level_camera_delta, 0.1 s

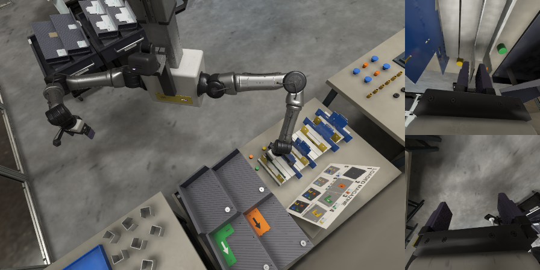R -664 934 497, 0 100 0, -98 0 20, 94. L 301 1269 484, -12 98 14, -83 -2 -55, 17. Base. Camera 1385, -7 89 44, 100 8 0

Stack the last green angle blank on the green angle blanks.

R500500500 L500501500500500500483 B500500500
